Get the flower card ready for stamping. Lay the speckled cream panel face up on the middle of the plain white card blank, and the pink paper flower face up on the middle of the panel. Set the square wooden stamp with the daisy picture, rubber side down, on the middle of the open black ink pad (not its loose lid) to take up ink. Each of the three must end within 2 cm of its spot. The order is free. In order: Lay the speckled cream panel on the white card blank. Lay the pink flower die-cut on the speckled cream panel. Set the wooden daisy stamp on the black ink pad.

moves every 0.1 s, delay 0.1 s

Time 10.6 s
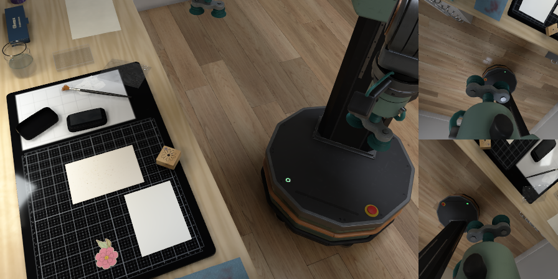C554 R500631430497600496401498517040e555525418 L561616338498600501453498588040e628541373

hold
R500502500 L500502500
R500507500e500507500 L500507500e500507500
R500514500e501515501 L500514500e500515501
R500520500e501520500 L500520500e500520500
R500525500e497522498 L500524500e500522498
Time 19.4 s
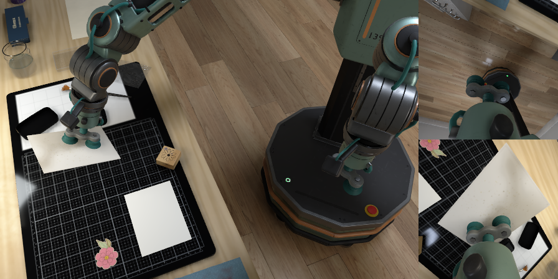C554 R434672372467591476406466501000e511584416 L561649338498600501453498588040e628574373

hold
hold
hold
R508499494501492502500
R515499488503485504500
R517498486504483505500
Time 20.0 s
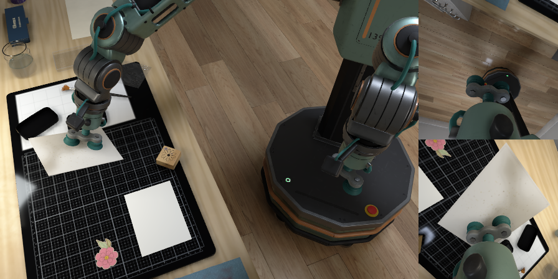C554 R437672370467591474408463489000e514583414 L561649338498600501453498588040e628574373

R516498487504483505500
R516499487504483504500
R517501487505483504500
R517501487505483503500
R516502487506484502500e512504489
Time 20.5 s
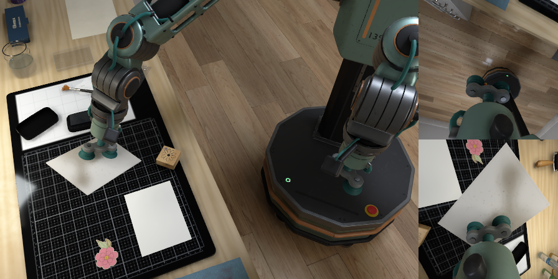C554 R446672362468590471420458457000e521582409 L561649338498600501453498588040e628574373

R516503487506484502500e512506487
R516503487506483502500
R516503487507483501500
R516505487507483500500
R515506488507484500500
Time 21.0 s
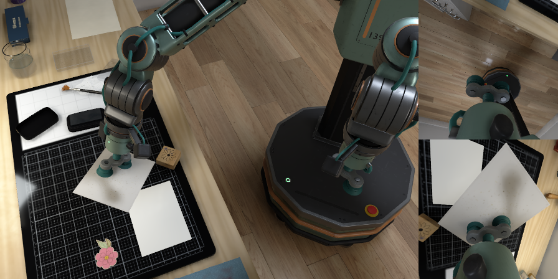C554 R455674355474593473440463429000e526586403 L561649338498600501453498588040e628574373

R515505487507484500500
R515507487507483499500
R515508488508484498500
R514510489509485496500
R514513489509485495500
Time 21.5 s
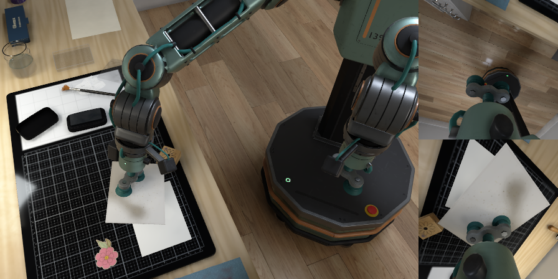C554 R464678348484597482464477410000e527592399 L561649338498600501453498588040e628574373

R512517490510486494500
R510520491511488493500
R509522492510490492500
R507523495509492493500
R504519498505496496500
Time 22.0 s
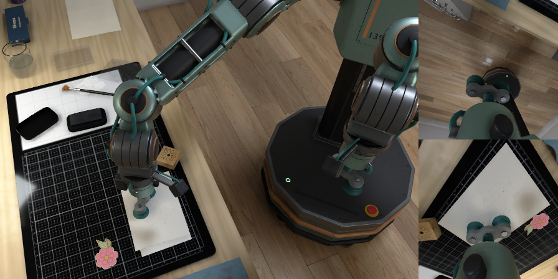C554 R469689344499600499483499401000e517607398 L561649338498600501453498588040e628573373

R502514499
R501509500
R500506500500500500530
hold
hold
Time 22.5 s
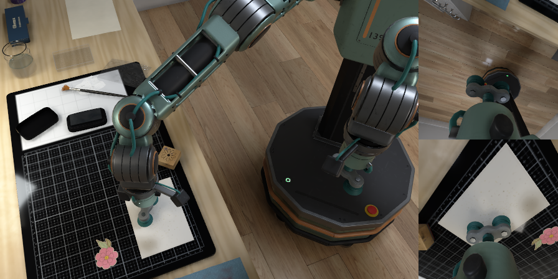C554 R470694344500600500484500401000e516611398 L561649338498600501453498588040e628574373

R500500500
hold
hold
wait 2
R500494500
R500487500499500501500
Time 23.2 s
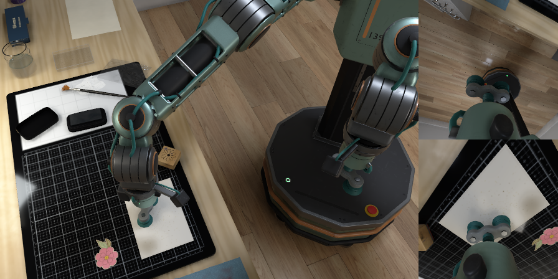C554 R470694344500600500484500401040e516611398 L561649338498600501453498588040e628574373

R497481496496501503500
R494478492493502505500
R492480489491503507500
R489483486488504508500e514489496
R487485483487505509500e512493495
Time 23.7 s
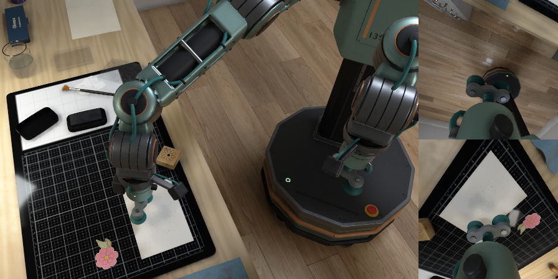C554 R467684339491599488481487403040e521602398 L561649338498600501453498588040e628574373

R485488481487505509500
R483490478486505508500
R482493476486506508500
R479496473486507507500
R478498471487507506500
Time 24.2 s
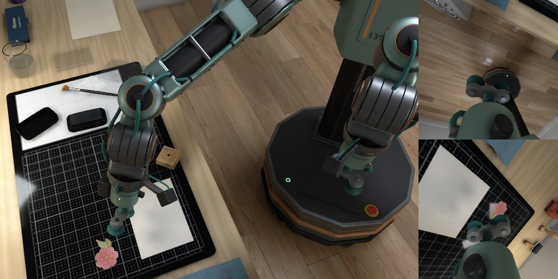C554 R458678327475590466475460412040e522604397 L561649338498600501453498588040e628574373

R480499474488506505500
R484500479489505504500
R490500487493503503500
R496500494
hold
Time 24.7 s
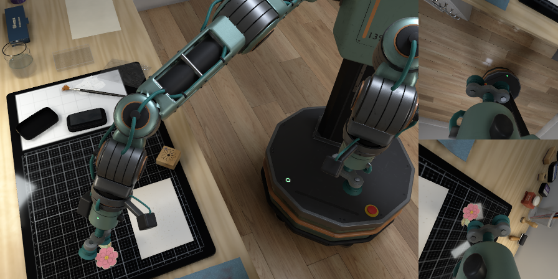C554 R449678316465581453471443423040e517612397 L561649338498600501453498588040e628574373

R500500500499500500500
R500500500
hold
R500501499
R498508496499500501500
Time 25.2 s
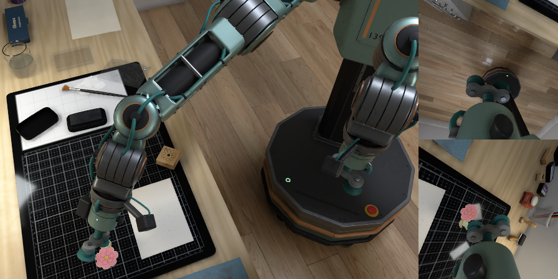C554 R449678316465581453471443423040e517613397 L561649338498600501453498588040e628574373

R497515492498500502500
R497519492
R499517493499500501500
R499512496
R500508499
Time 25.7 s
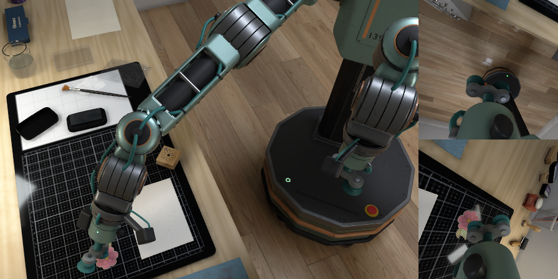C554 R448686313463579451472441425040e515623397 L561649338498600501453498588040e628574373

R501506500
R500504501
R499503504499501500500
R498501508500502499500
R497500514500504498500
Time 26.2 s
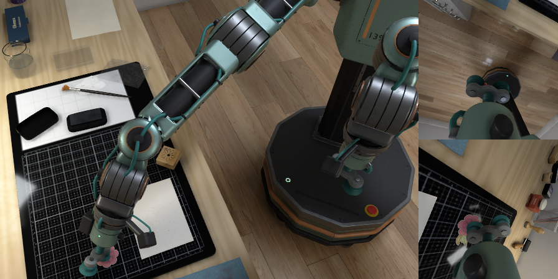C554 R448688314463579451471440425040e515622397 L561649338498600501453498588040e628574373

R495500521500506497500
R493500528500508496500
R491501534501509495500e501480503
R490501539501510494500e500480505
R490501542501511493500
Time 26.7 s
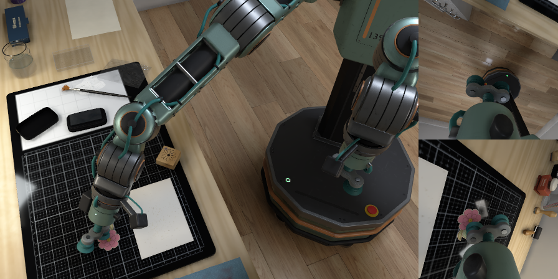C554 R444689328463582456457443430040e516611398 L561649338498600501453498588040e628574373

R490501543501512494500
R490501541501512495500
R491501536501510495500
R493501531501508495500
R495501523501507497500
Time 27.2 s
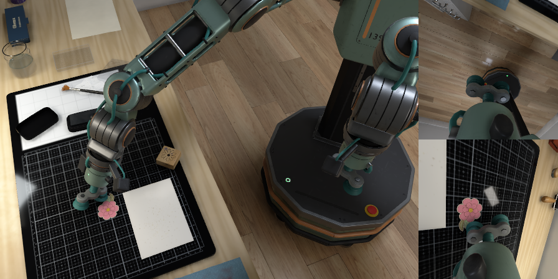C554 R438690350464586465438449440040e513601404 L561649338498600501453498588040e628574373

R496499516500505498500
R499494508
R502489504500501499500
R507485505500503498500
R513484510499506497500e512480501
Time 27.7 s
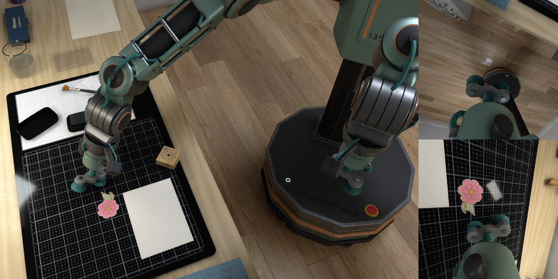C554 R437686357464588467432452445040e513596406 L561649338498600501453498588040e628574373

R520484515498509496500
R525487518497510494500
R524493517497510494500
R519498515498509495500
R512500508499505497500
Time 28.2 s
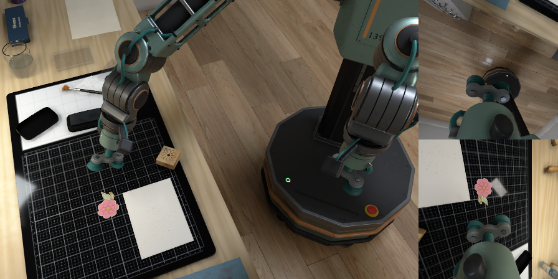C554 R449680365467589469420456460040e521583409 L561648338498600501453498588040e628574373

R505500503500502499500
hold
R500500501
hold
hold
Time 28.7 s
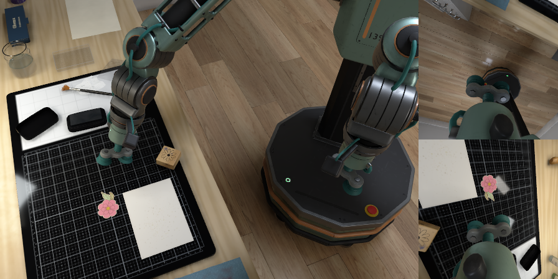C554 R451680367467589469418457462040e521582409 L561649338498600501453498588040e628574373

R496500489
R492500477499498501500
R488502468499497501500
R485502463499497501500
R485505464499497502500
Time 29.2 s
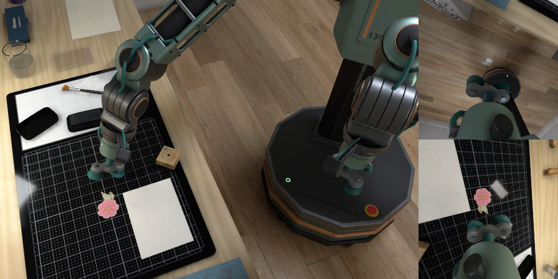C554 R446681354468589468420456460040e517590406 L561649338498600501453498588040e628574373

R487508467498497502500e490530491
R490512475
R494515483499499501500
R497514491
R499511497
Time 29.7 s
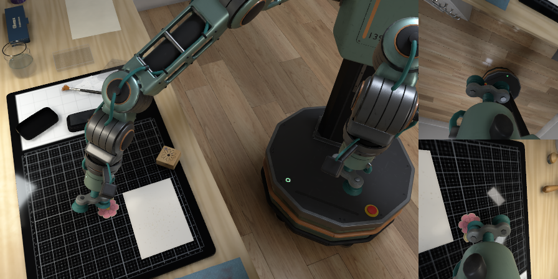C554 R441687342467588465422454458040e513604403 L561649338498600501453498588040e628574373

R500508500
R500506501
R499503504
R498501508500501500500
R496500515500502500500
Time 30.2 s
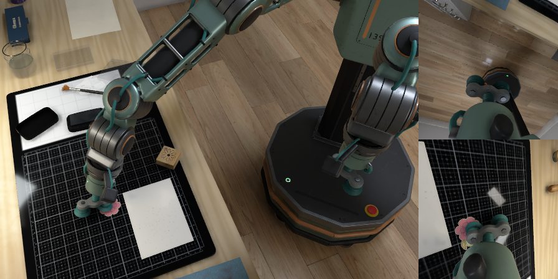C554 R441690343467588465421454459040e512605403 L561649338498600501453498588040e628574373

R494499520500503500500
R493500523501503499500
R493500523501503499500
R494500518501503500500
R496499512
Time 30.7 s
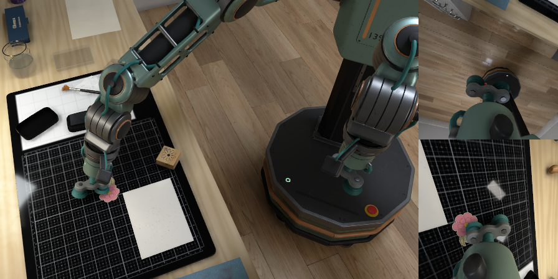C554 R437690355465588468419455463040e510600406 L561649338498600501453498588040e628574373

R499495506500501500500
R501489503
R507485505
R514483509500501499500e513480500
R522484513500501498500
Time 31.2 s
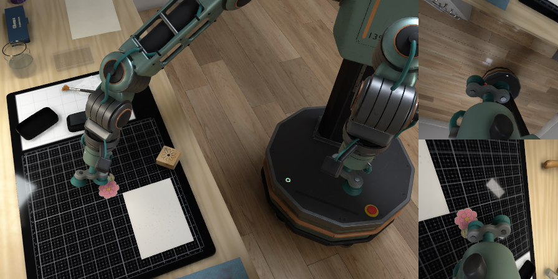C554 R440684358465588468418455464040e514593407 L561649338498600501453498588040e628574373

R526486516500501498500
R525492516501501498500
R520498513501501498500
R512500508500501498500
R506500503
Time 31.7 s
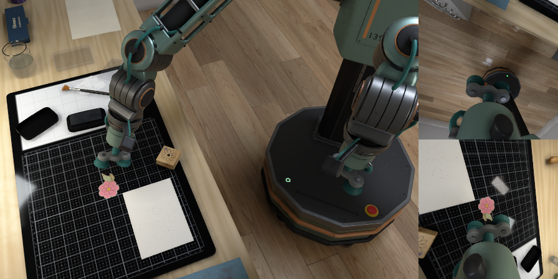C554 R451680366467589469416457466040e521583409 L561649338498600501453498588040e628574373

hold
hold
hold
R500505497506498496500
R501510494511496492500
R500512493512495490500
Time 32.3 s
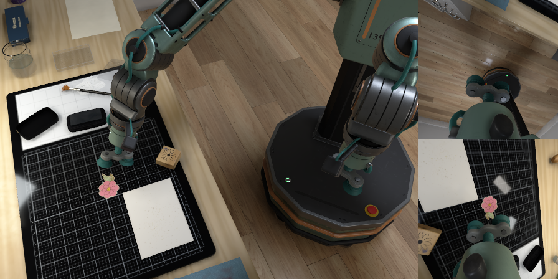C554 R451682365472592474415464461040e519586408 L561648338498600501453498588040e628574373

R500511493512494489500
R501510493511494489500
R501511493511494490500
R500513493510494490500
R500514494509495491500
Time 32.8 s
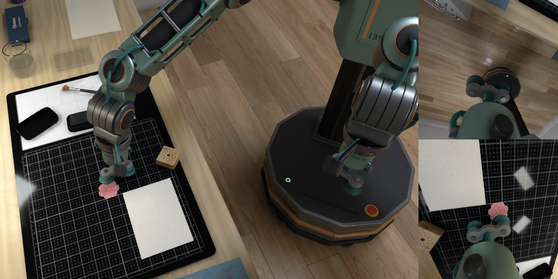C554 R452688361493600494416491447040e509600408 L561648338498600501453498588040e628574373

R500513497505497495500
R500511500
R501507500
R501505500500500500460
R500504500
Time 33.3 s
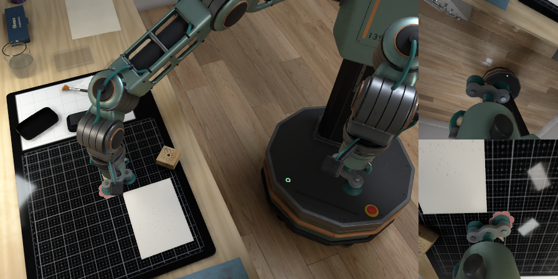C554 R452694360500600500418500443040e506607407 L561648338498600501453498588040e628574373

hold
hold
R500501500
hold
R500500500
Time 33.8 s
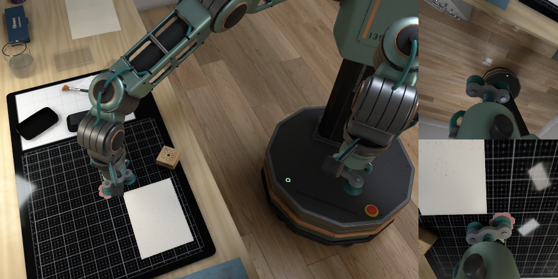C554 R452695360500600500418500443000e506608407 L561649338498600501453498588040e628574373

R500495500
R500489500499500500500
R503483499497500502500
R505481497495500505500
R506483496492500508500
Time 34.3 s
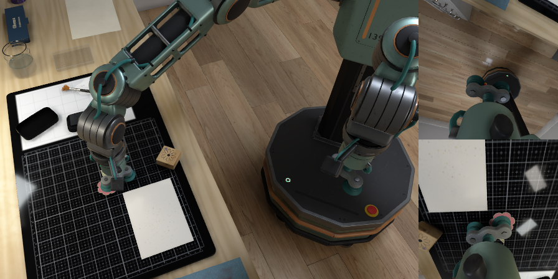C554 R453689359496600495418494444000e509600407 L561649338498600501453498588040e628574373

R507486496490500510500e526473492
R507487496489500511500e527476492
R507488496489500510500e525478495
R507489497490501509500
R506491497492500508500
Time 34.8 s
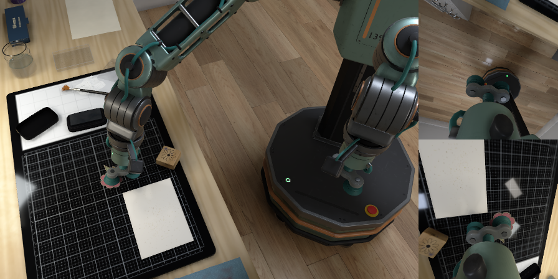C554 R456682357477594475421467448000e522587404 L561648338498600501453498588040e628574373

R503495497495500505500
R501498498497500502500
hold
hold
hold
R510498494497500502500
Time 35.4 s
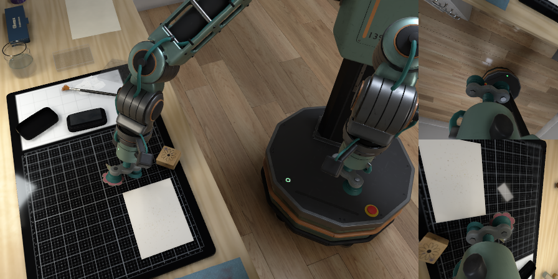C554 R457680356472591470423460450000e525585404 L561649338498600501453498588040e628574373

R521498487495500502500
R529501482499500499500
R533504480504499494500
R530508481508499490500
R524511484511500489500
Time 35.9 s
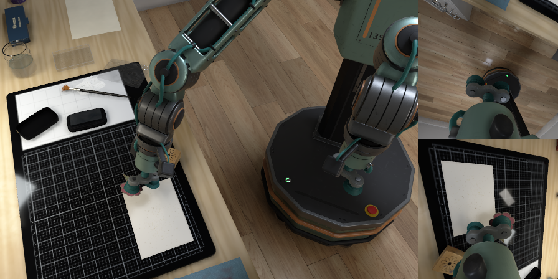C554 R471681348476592470422463449000e532585401 L561649338498600501453498588040e628574373

R518513488513500488500
R514514491514500489500
R510515494514500490500
R507516496512500490500
R504514498508500493500
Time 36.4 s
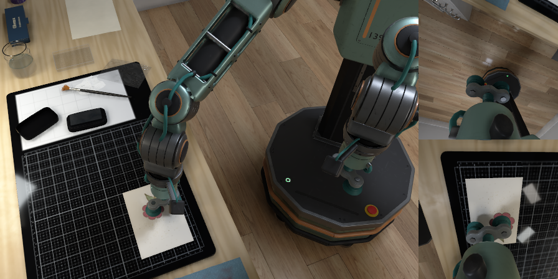C554 R479689342495600494417493444000e525597398 L561649338498600501453498588040e628573373

R502511499504500497500
R501508499
R500506500500500500530
hold
hold
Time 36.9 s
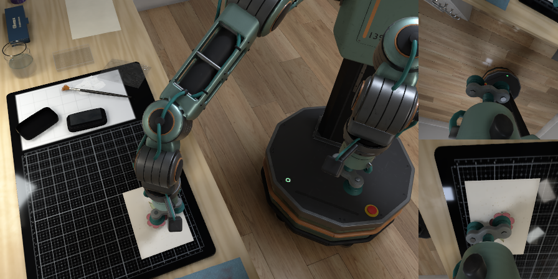C554 R480694342500600500417499444000e523602397 L561649338498600501453498588040e628574373

hold
hold
hold
hold
hold
R500494500
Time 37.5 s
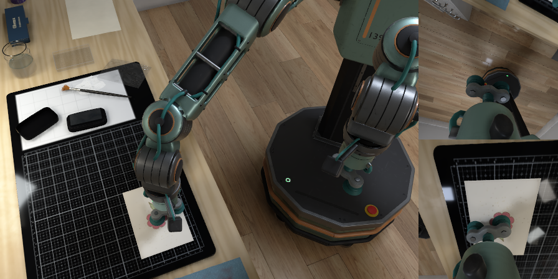C554 R480694342500600500417500444040e523602397 L561649338498600501453498588040e628574373

R500486501
R500479504496500503500
R500475508492500506500e519469504
R500474511489500508500e525466505
R499475513487500509500
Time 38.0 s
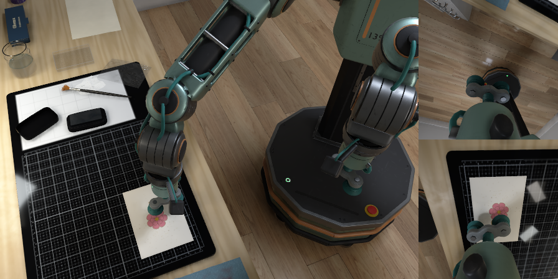C554 R480683345492599489418487445040e530589399 L561649338498600501453498588040e628574373

R498476516487500510500
R498478520487500510500
R497480528488500510500
R496483537491500510500
R496492543495501507500
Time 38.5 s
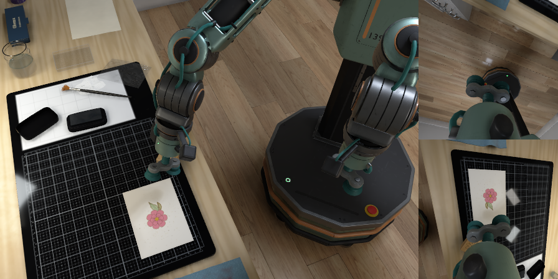C554 R478671361472590466424458451040e541572407 L561649338498600501453498588040e628574373

R495500544500501503500e503489509
R496505537503500500500
R497508527504500499500
R498506516
R499503507502500499500
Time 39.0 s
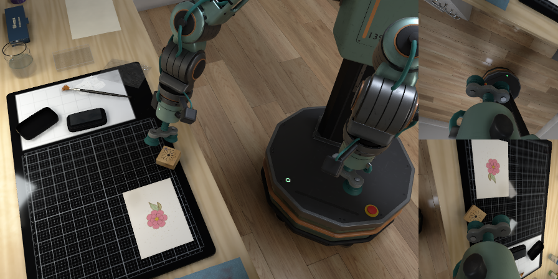C554 R476674376472591469424459450040e541569410 L561649338498600501453498588040e628574373

hold
hold
hold
R498510495505500495460
R496520491511500490500
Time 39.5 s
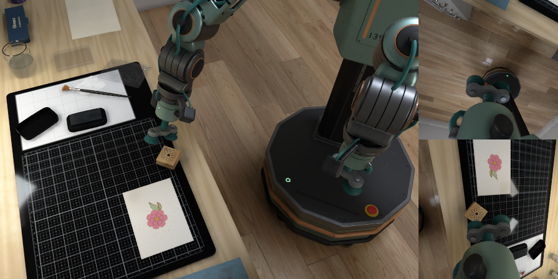C554 R476675376475593472422464449040e538570409 L561648338498600501453498588040e628574373

R495524489512500489500
R496524490510500490500
R498519495506500494500
R500514499
R501509500
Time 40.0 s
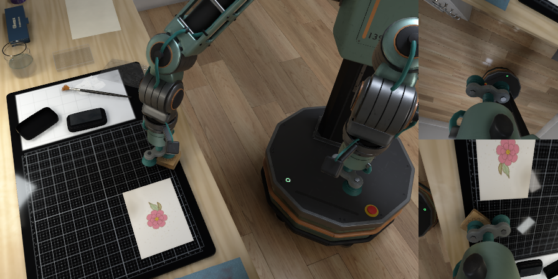C554 R474687372488598487419483445000e530580405 L561649338498600501453498588040e628574373

R501506500
hold
hold
R500496500
R499489500
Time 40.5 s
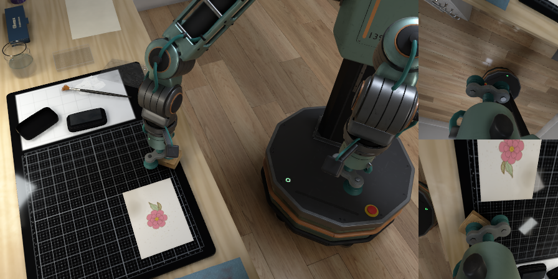C554 R474688372490599488418485444000e528581405 L561649338498600501453498588040e628574373

R495481503496499506500
R490478506493497510500e515486503
R486478508491495514500
R484481509491494516500
R484484508491495515500
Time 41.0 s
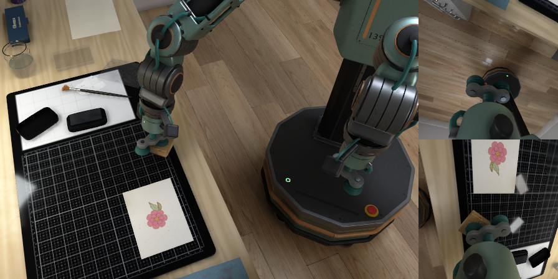C554 R468677376476594477426467441000e534574408 L561649338498600501453498588040e628574373

R486487507492496512500
R491492505495497508500
R496497503497499506500
R498499500497500504500
hold
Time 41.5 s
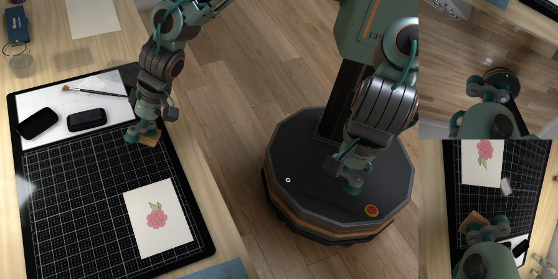C554 R464673378467590470433456440000e535572409 L561649338498600501453498588040e628574373

hold
hold
R490499506499496505500
R478498513502492507500
R467498518504490508500
R461499521505488507500
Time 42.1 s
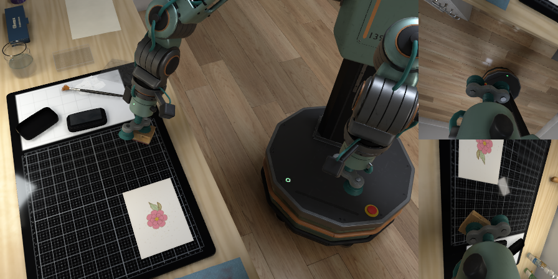C554 R457672382465589471440455433000e530574411 L561649338498600501453498588040e628574373

R460501522507486504500e471513507
R460503522508486501500e467518508
R462505521508487498500
R465507519508487495500
R470509517507488492500
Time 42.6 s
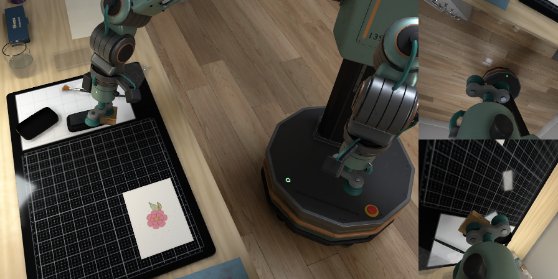C554 R436674393472594480460470414000e511583416 L561649338498600501453498588040e628574373

R475510514505490490500
R481512510504491488500
R486513508503493487500
R491513506501496492500
R495511503498499497500
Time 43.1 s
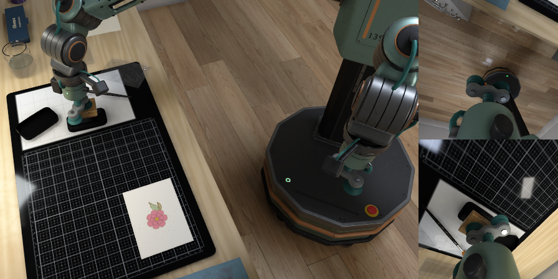C554 R425681400497600491470491405000e493598428 L561649338498600501453498588040e628574373

R499508499
R500505499500500499530
R500503499
hold
hold
